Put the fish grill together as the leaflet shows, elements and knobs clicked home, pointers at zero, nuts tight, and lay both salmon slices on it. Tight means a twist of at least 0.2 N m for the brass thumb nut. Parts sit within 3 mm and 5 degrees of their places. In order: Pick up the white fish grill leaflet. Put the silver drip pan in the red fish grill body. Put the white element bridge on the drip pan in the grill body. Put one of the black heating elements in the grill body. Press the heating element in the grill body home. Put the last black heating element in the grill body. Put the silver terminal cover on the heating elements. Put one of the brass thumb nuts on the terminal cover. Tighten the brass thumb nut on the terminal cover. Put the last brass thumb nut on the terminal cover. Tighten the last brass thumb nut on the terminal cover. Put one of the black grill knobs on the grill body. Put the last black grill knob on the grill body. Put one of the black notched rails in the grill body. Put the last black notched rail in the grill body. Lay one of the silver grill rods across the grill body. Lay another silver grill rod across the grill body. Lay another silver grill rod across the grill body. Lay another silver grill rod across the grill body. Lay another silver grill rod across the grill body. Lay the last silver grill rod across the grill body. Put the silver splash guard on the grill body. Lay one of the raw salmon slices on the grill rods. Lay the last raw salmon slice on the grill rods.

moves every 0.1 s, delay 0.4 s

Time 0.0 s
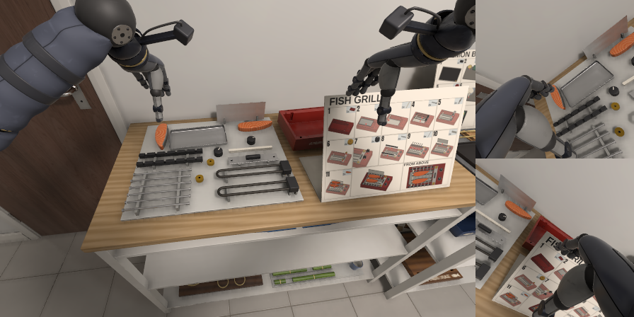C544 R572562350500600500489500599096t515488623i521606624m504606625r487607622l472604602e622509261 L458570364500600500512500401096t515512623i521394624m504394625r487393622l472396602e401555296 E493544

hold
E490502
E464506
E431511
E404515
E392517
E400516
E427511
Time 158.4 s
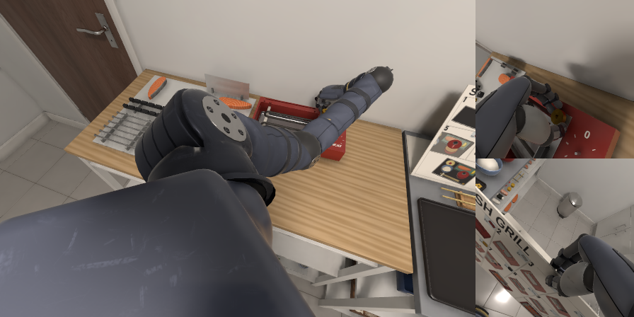C556 R619581169481598508589521460000t514539625i520554625m504550627r487547622l473550609e553507116 L586644397501600501566500425023t515472625i524434625m507434625r490460566l479461559e542606324 E573556

L500500500499530500500t501491498i499504498m500507498r500500498l500500499
L500501500500547500500t501491498i499504498r500500497l501500497
L500500499500553500500t500490497i499505498m500506498e455532499
L500500499500554500500t500489497m500506498r500500497l501499497
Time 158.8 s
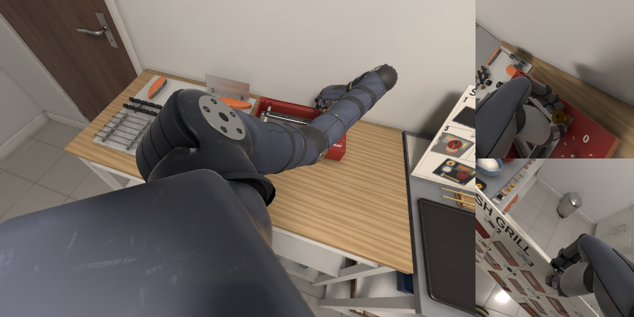C556 R619581169481598508589521460000t514539625i520554625m504550627r487547622l473550609e554507116 L586643397500600501571501430022t515473625i524437626m506435626r490460566l479461559e544603325 E573556

L500500500500554500500t499488497i499507498m500508497r500500497
L500500500500553500500t499487497l500500498
L500500500499553499500r500500497l500500498
L500500500499554499500l500500498
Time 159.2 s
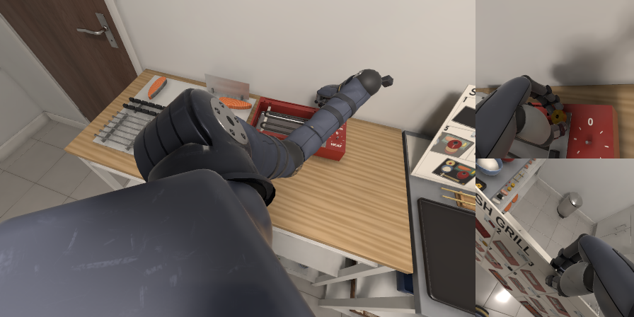C556 R619581169481598509589521460000t514539625i520554625m504550627r487547622l473550609e553507116 L586644397500600500518500402018t516470624i524438625m506437625r490460564l479461557e530616323 E573556

L499500500499554499500t500487496r500499497l500499498
L499500500499553499500
L500500500499553500500
L500500500499552500500i499505499r500499498l500499498
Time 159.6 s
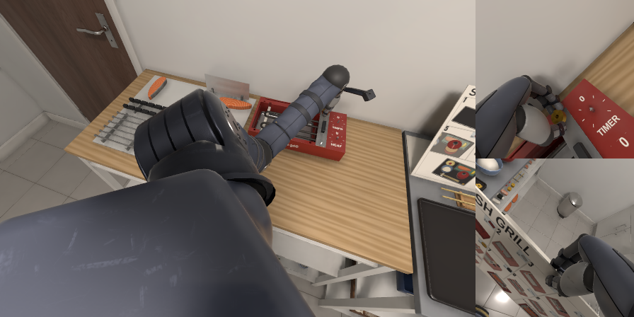C556 R619581169481598509589521460000t514539625i520554625m504550627r487547622l473550609e553507116 L586644397499600500440500420017t515470624i524439625m506437625r490460560l479460554e512620330 E573556

L499500501499548499500
L500500501499543499500t500488497i499504499m500507498r500499499
L500499500499524500500t500495499i500502499m500503499r500500501l500500501
L499499500500501500500t499500500i500500499m500499500
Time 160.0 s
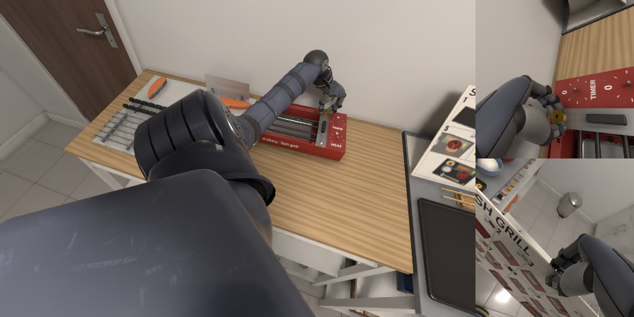C556 R619581169481598509589521460000t514539625i520554625m504550627r487547622l473550609e554507116 L586644397499600501400499499017t515471624i524439625m506438625r490459558l478459552e509607346 E573556

L499500500501478500500t499502500i500498500m500498500r500501501
L499500500500460500500t499503500i500497500m500497500e473535482
L499500500500451500500t500504500i500496500m500496500
L500500500500448500500i500494500m500495500r500500502l500500501
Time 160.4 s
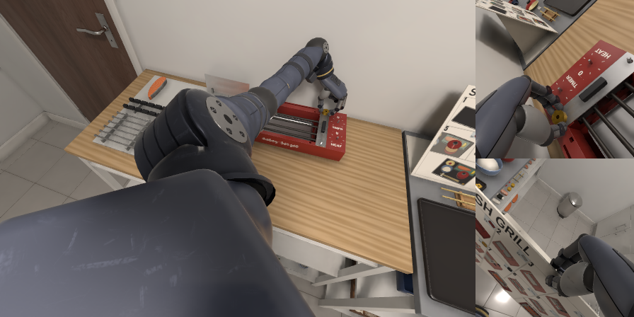C556 R619581169481598509589521460000t514539625i520554625m504550627r487547622l473550609e553507116 L586644397500600500411500545018t516471624i524439625m506438625r490458556l478458551e517597351 E573556

L501500500500447499500t500501500r500502503l501503503e494527473
L501500500501447500500r500500506l501501503
L500501500501447501500i499499500r500500504
L500500500501447500500r500500503l500500502
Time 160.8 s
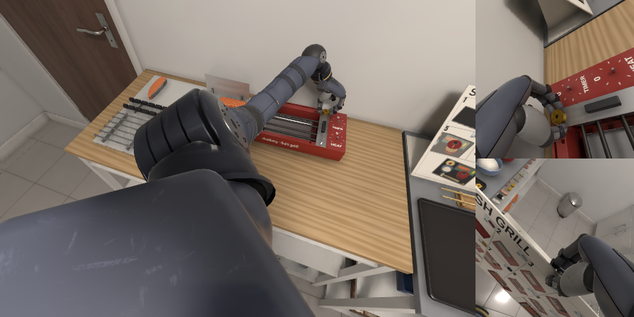C556 R619581169481598508589521460000t514539625i520554625m504550627r487547622l473550609e554507116 L586644397499600500400499496025t515475625i524436625m506434625r490459558l478459552e507609345 E573556

L501499500500447500500r500500502
L501500500500447501500r500500502l500500502
L501500500500447502500l500500502
L500500500500447502500t500498500i500501500m500502500r500500502l501501503
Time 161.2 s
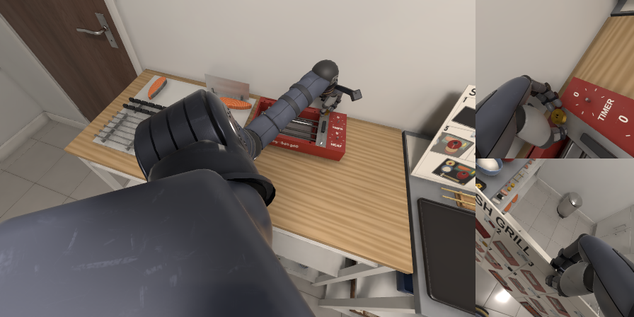C556 R619581169481598508589521460000t514539625i520554625m504550627r487547622l473550609e553507116 L586644397500600500434500425030t515476625i524431625m506431625r490460563l479460555e509619333 E573556

L500499500500447501500t500494500i500504500m500505500
L501499500500448501500m500505500
L501499499500463502500t500495500i500504500m500506500
L500498499500485502500t501500500i500504501m500506500
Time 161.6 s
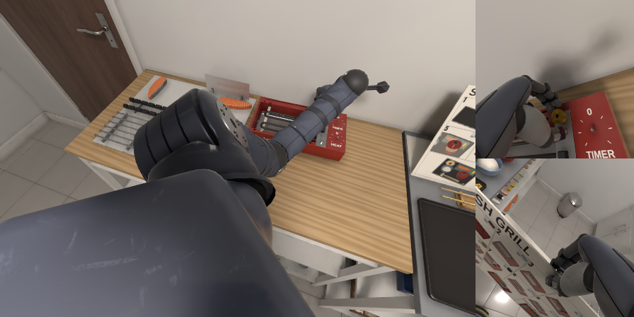C556 R619581169481598508589521460000t514539625i520554625m504550627r487547622l473550609e553507116 L586644397501600499509499400030t515476625i523431625m506431625r490460565l478460557e526617325 E573556

L499499499500497501500i500504500m500501499
Li500506500m500500499
L500500500500501500500t500496499i500502499m500503499
L500500500500517500500t500490498i499504499m500506499r500499498l500499499
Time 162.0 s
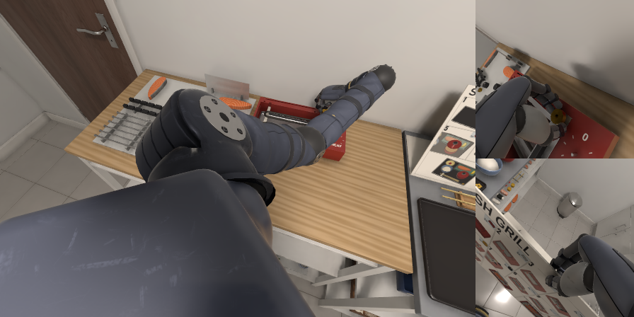C556 R619581169481598509589521460000t514539625i520554625m504550627r487547622l473550609e553507116 L586644397501600500572500430022t515472625i523435625m506435626r490460567l479461560e543603326 E573556

L500500500499539500500t501487497i499505498m500507498r500500497l500500497
L500500500499551500500t501487497e457537496
L500500500500554500500t501487496i499507498m500507497r500500497l501500497
L500500500500554499500t500485496m499508497r500500497
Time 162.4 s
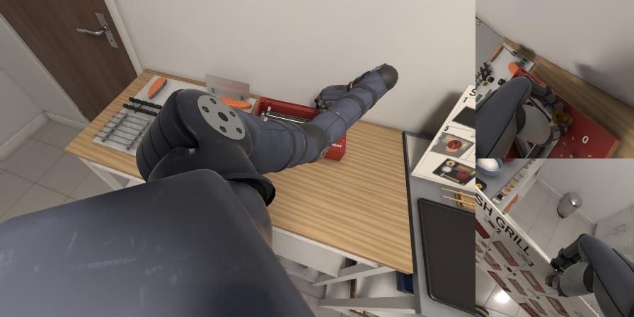C556 R619581169481598508589521460000t514539625i520554625m504550627r487547622l473550609e554507116 L586644397500600500573500432021t515473625i524438626m506437625r490460567l479461560e544602326 E573556

L500500500500555499500i499508498l501499498
L500500500500555500500r500500497l500500498
L500500500500554500500l500500498
L500500500499554499500r499500497l500500498
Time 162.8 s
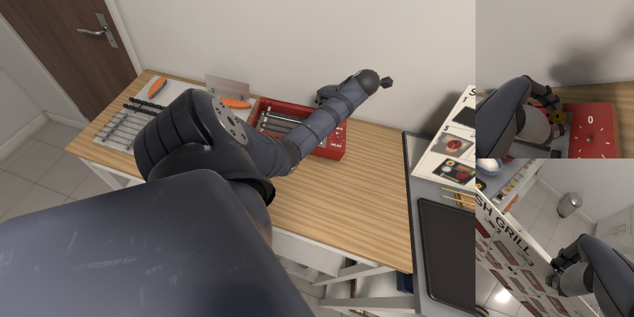C556 R619581169481598509589521460000t514539625i520554625m504550627r487547622l473550609e554507116 L586644397499600500503500400018t516471624i524437626m507438626r491460563l479461556e523619325 E573556

L499500500499554499500
L499500500499554500500
L500500500499554500500r500499498l500499499
L500500501499551499500
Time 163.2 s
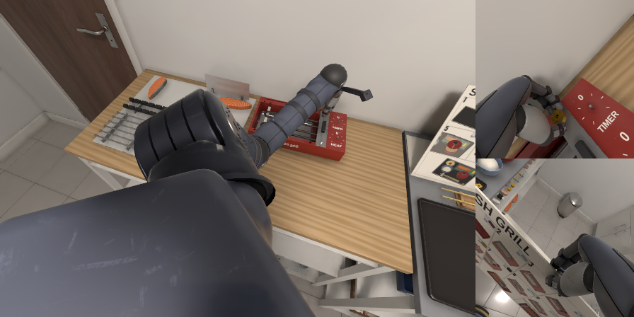C556 R619581169481598509589521460000t514539625i520554625m504550627r487547622l473550609e553507116 L586644397499600501435500424018t515471625i524438626m506438626r491460560l479461554e511619332 E573556

L500500501499547499500
L500500500499538500500t501489497i499504498m500504498
L500499500500516500500t500497500i500501500m500501500r500500501
L500500500500492500500t499501500i500499500m500498500
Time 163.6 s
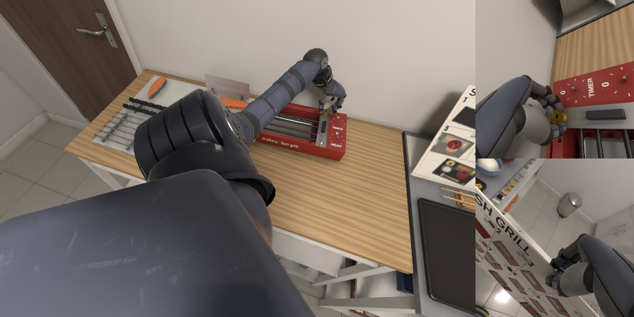C556 R619581169481598509589521460000t514539625i520554625m504550627r487547622l473550609e554507116 L586644397499600501400499496018t515471625i524439626m506439625r490460558l479460552e507609345 E573556

L499500500500470500500t499502500i500498500m500497500
L499500500500456500500t500503500i500496500m500496500e470536481
L499500499500450500500t500504499i500494500m500494500l500501501
L500500500500447500500t500503500i500494500m500494500r500501504l500500503e485530474
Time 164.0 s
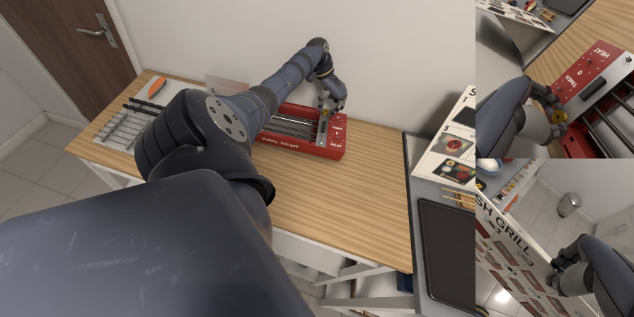C556 R619581169481598508589521460000t514539625i520554625m504550627r487547622l473550609e553507116 L586644397500600500410500543020t516473625i524438626m506439625r490460557l479459552e514598351 E573556

L501500500501446499500t500501500i500497500m500496500l500501503
L501500500501446500500t500499500m501499500
L500500500500446500500r500500502l500501504
L500500500500446500500r500500502
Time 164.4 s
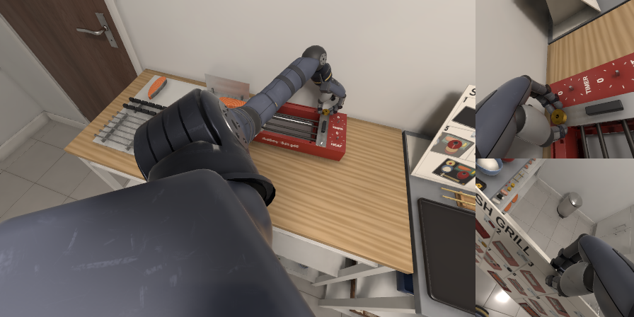C556 R619581169481598508589521460000t514539625i520554625m504550627r487547622l473550609e554507116 L586644397499600500401499488027t515476625i524434626m506434626r490460558l479460552e506610344 E573556

L501500500500446501500r500500502l501500504
L501500500500446502500r500500502
L501500500500446502500r500500502
L501499500500446501500t500495500i500505500m500505500r500499502
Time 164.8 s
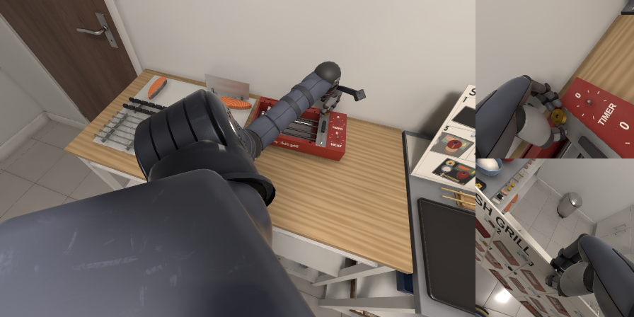C556 R619581169481598508589521460000t514539625i520554625m504550627r487547622l473550609e553507116 L586644397501600499441500419031t515476625i524431626m506431626r490461562l478461556e509619333 E573556

L500499500500447501500t500494500i500506500
L500499499500451502500t500494500i500506500m500506500
L500499499500468502500t500499500i500506500m500506500
Li500506500m500501500
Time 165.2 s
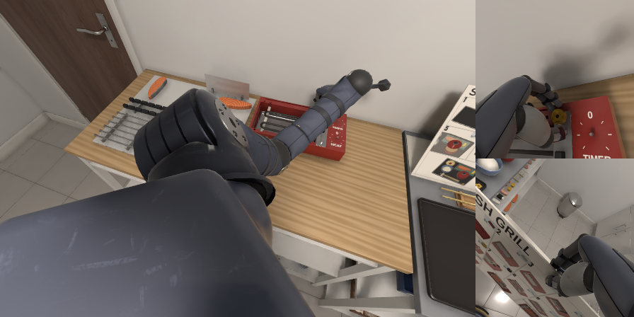C556 R619581169481598508589521460000t514539625i520554625m504550627r487547622l473550609e553507116 L586644397501600499519499402030t515476625i524431626m507431625r490461565l479461560e528616325 E573556

Lt501494498i499503499m499504498
L500499499t502487497i499504498m499505497r500500497l500500498
L500499499500502500500l500500497
L500499500500518500500i499505498r500500497
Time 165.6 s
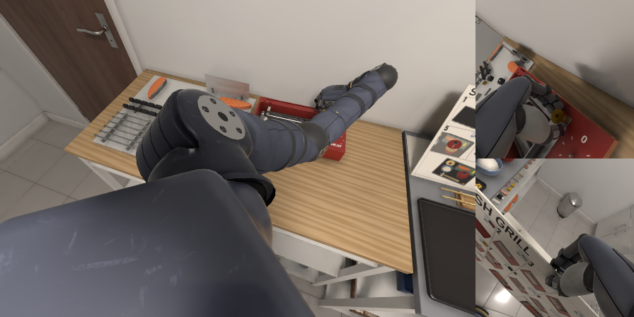C556 R619581169481598508589521460000t514539625i520554625m504550627r487547622l473550609e553507116 L586644397500600500576500435020t515471625i524437626m507435626r490460566l479461560e544601327 E573556

L500499500500538500500t501490497r500500497l501500497
L499499500500547500500
L499499500500548500500r500500497l501499498e457529500
L500499500500548500500t500490497i498506498m501506498r500500497l500500498
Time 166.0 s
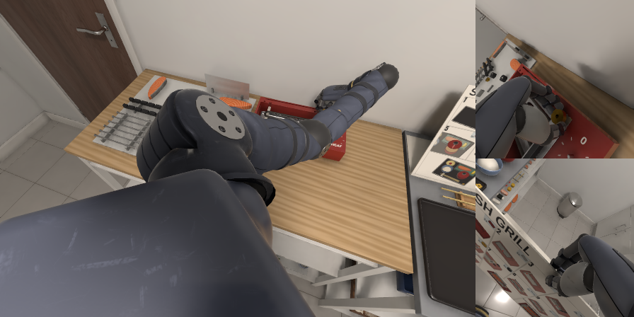C556 R619581169481598508589521460000t514539625i520554625m504550627r487547622l473550609e553507116 L586644397500600500574500433018t515470624i524438626m506437625r490460563l479461557e542604326 E573556

L500499500500549500500t499488497i498507498l500500498
L500499500500549499500t500486496i499508498m500507498r499499497l500500498
L500499500499548499500t500486496m500507497l500499498
L500499500499548500500
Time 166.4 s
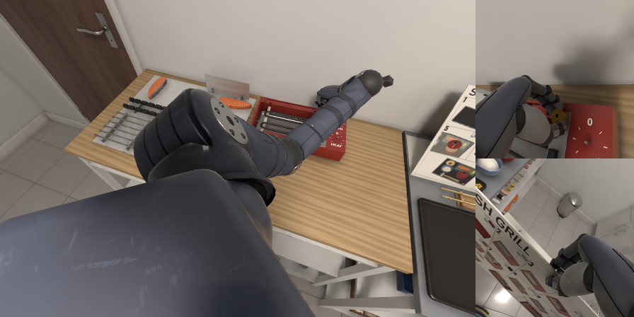C556 R619581169481598509589521460000t514539625i520554625m504550627r487547622l473550609e553507116 L586644397500600500522500402018t516470624i524438625m506437625r491460561l480460555e529615324 E573556

L500499500500548499500r500499499l500499499
L500499500500548499500
L500499500499549499500
L500499500499549500500i498506498r500498499l500499499
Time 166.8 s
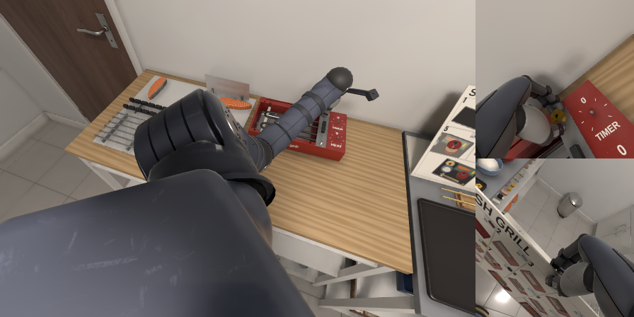C556 R619581169481598509589521460000t514539625i520554625m504550627r487547622l473550609e554507116 L586644397499600500450500413017t515470624i524438626m506437625r490459557l479460552e513620330 E573556

L500499500499548500500
L500499500499547499500
L500499500499545499500t500488496i499506498m500505498
L500499500500527499500t500495498i500502499m500502499
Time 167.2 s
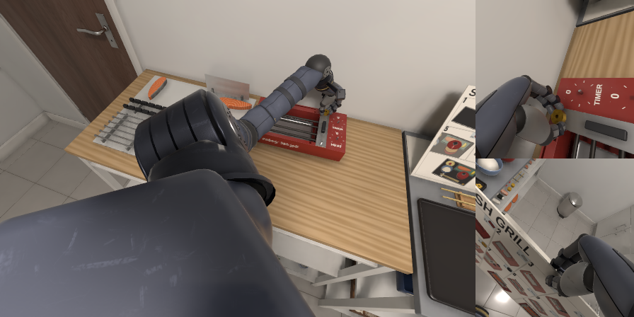C556 R619581169481598509589521460000t514539625i520554625m504550627r487547622l473550609e554507116 L586644397499600501405499470017t515470624i524439625m506437625r490459556l478459551e505613341 E573556

L500499500500503500500t499500500i500499500m500499500
L500499500500479501500t499501500i500498500m500498500
L500499500500460500500t499503500i500497500m500497500e473534484
L499500499500451500500t500503500i500497500m500495500
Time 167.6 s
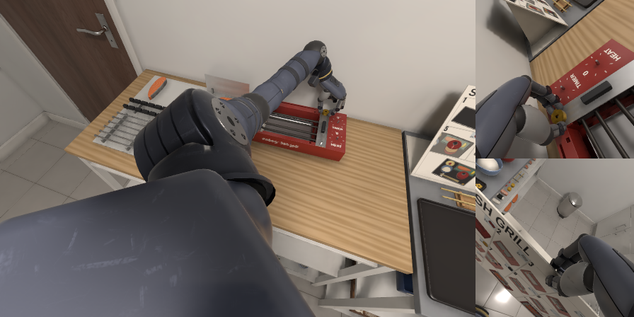C556 R619581169481598509589521460000t514539625i520554625m504550627r487547622l473550609e554507116 L586644397500600500408500539017t515470624i524438625m506437625r490457556l478458551e514599351 E573556

L499501499500448500500t500504500i500494500r500500503l500500502
L501501499500447500500t500502500i499496500r500501504l500501504e492527474
L501501499500446500500r500504505l501502506
L500501500500446500500r500502506l500501503
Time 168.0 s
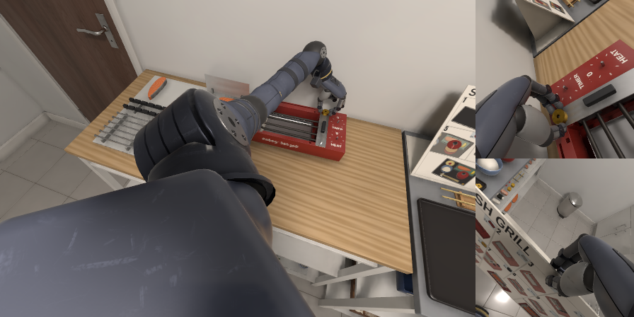C556 R619581169481598508589521460000t514539625i520554625m504550627r487547622l473550609e553507116 L586644397500600501401499516023t514473624i524436625m506435625r490457556l478458551e509604348 E573556

L500500500501446500500r500500504l500500502
L500500500501446501500r500499503l500500502
L500500500500445501500r500500502
L501501499500445501500
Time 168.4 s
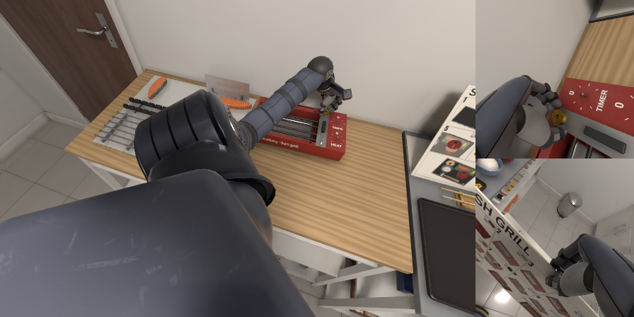C556 R619581169481598508589521460000t514539625i520554625m504550627r487547622l473550609e553507116 L586644397500600499420500440030t515476624i524431626m506431625r490459560l478459555e505616337 E573556

L501500499500446502500t501499500i500501500r500501502l501501502
L501500499500447502500t501495500i500505500m500504500
L500500499500448501500
L500499499500460502500t500495500i500506500m500504500
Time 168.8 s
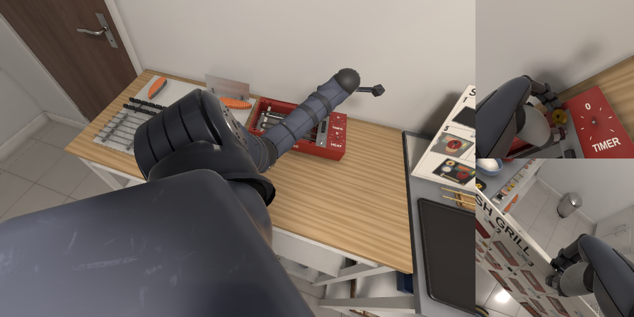C556 R619581169481598508589521460000t514539625i520554625m504550627r487547622l473550609e553507116 L586644397502600500490500400030t514476624i523431626m506431625r490459564l478460558e520619327 E573556

L500498499500481502500t499500500i500506500m500504500
Lt500501500i500506500m500505500
Lt500496499i500502499m500502499r500500499
Lt501489497i499503498m500502498r500500497l500500498
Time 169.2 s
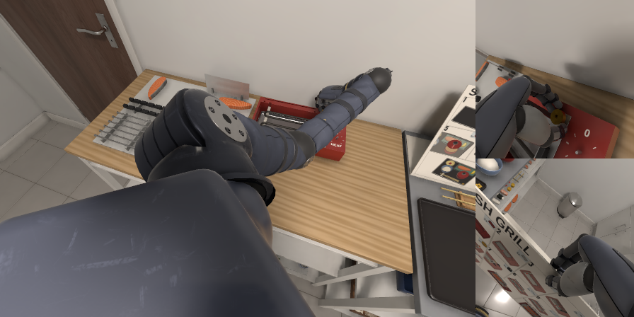C556 R619581169481598508589521460000t514539625i520554625m504550627r487547622l473550609e553507116 L586644397502600500565499424023t515473624i523435626m506434625r490460566l479461559e540606326 E573556

L500500499499511500500t501482495i499505497m499505497
L500500500499530500500t502478492i498510496m499509496r500500497l501500497
L499499500500544500500r500500497
L498499500500548500500t501480493i498511496m500510496r500500497l501500498e456534499
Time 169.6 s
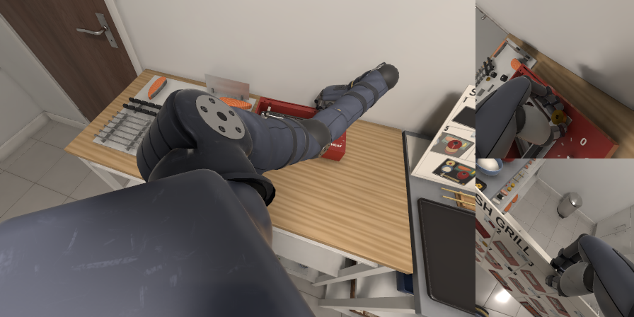C556 R619581169481598508589521460000t514539625i520554625m504550627r487547622l473550609e553507116 L586644397500600501577501436020t515473625i524439626m507437626r490460566l479461559e545600327 E573556

L498499500500548500500r500500497l500500498
L499499500500548499500r500500497l500500498
L499499501500548499500t500480493l500500498
L499499501500548499500r499499498l500499498
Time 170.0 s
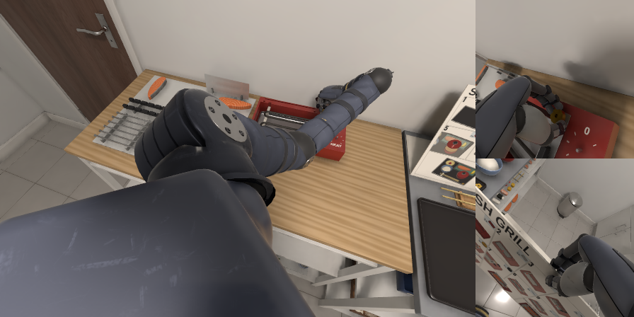C556 R619581169481598509589521460000t514539625i520554625m504550627r487547622l473550609e553507116 L586644397500600500547500412017t516468623i524438625m506436625r491460562l479461556e536611325 E573556

L499499501500548499500
L499499501500548499500
Rt498515494i500492497m501494496 L500499501499548499500t500480493i499511497r500499498l500499498
L500499501499548500500
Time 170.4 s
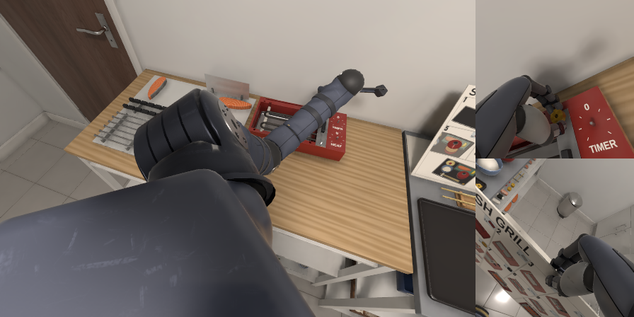C556 R619581169481598509589521460000t514539625i520554625m504550627r487547622l473550609e553507116 L586644397499600500475500403017t516469624i523438625m506437624r491461559l479461554e517619328 E573556

L500499502499547499500
L500499502499547499500r500498499
L500499501499548499500
L501499502499548499500
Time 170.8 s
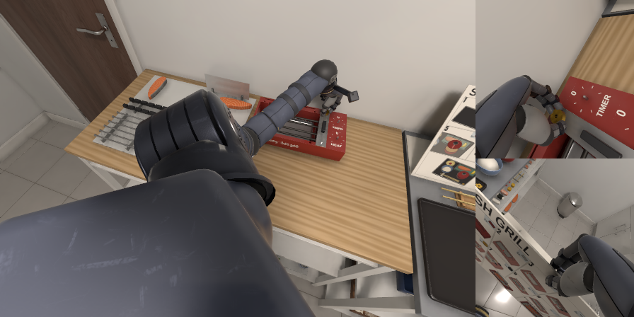C556 R619581169481598509589521460000t515539625i521554625m504550626r487547622l473550609e554507116 L586644396499600500412499453016t516469624i524438625m506437624r490459557l478459552e504614340 E573556

L501499501499534499500t500489497i499505498m500505498
L501499501499510499500t499500500i499500500m500499500r500501500
L501499501499485500500t499501500i500498500m500498500
L500500501499464500500t499502500i500497500m500497500e475528486
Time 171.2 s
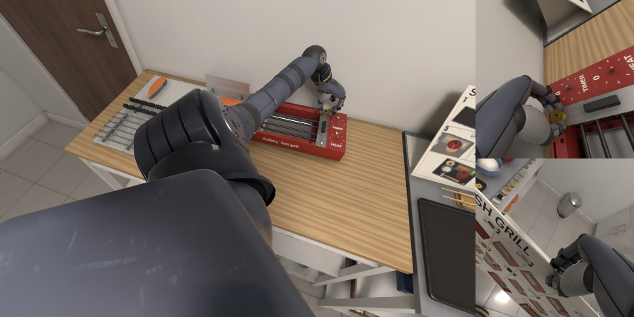C556 R619581169481598509589521460000t515539625i521554625m504550626r487547622l473550609e554507116 L586644397499600501401499515016t516469624i524439625m506437624r490458556l478459551e508605348 E573556

L499500500500452500500t500502499i500496500m500496500
L500500499500447500500t500502499i500496500
L501500499500447500500e491527476
L501500500500447500500t500502500i500497500r500502503l500501501
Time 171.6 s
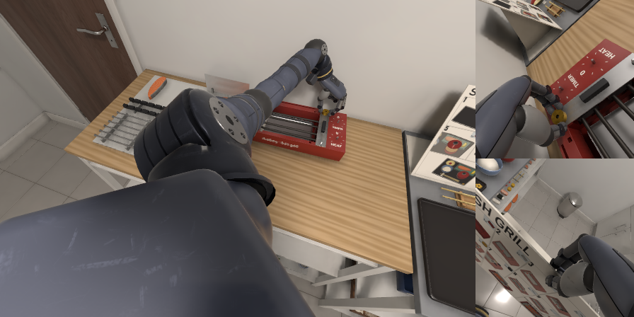C556 R619581169481598509589521460000t515539625i521554625m504550626r487547622l473550609e553507116 L586644397500600500406500534020t516472624i524438625m506436624r490458556l478459551e512600351 E573556

L500500500500446500500t500501501m500499501r500501506l500502505
L500500500500446500500t500501501r500501505
L501500500500447501500
L501499500500447501500r500499504l500499503
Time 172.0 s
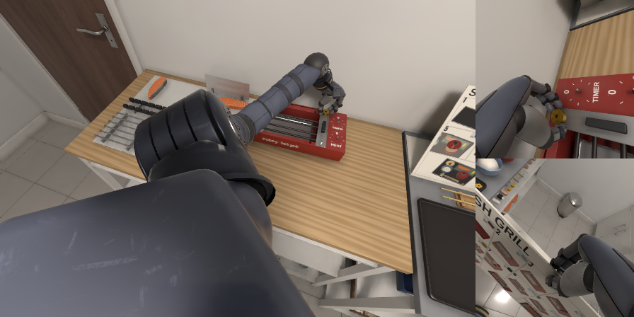C556 R619581169481598508589521460000t515539625i521554625m504550626r487547622l473550609e554507116 L586644397500600500409500459027t515474623i524433625m506432624r490458556l478459551e503613341 E573556

L501499500500446501500l500499503
L501500500500446501500l501500502
L501500500500447502500t500495500i500505500m500505500r500501502l501501502
L500500500500448502500
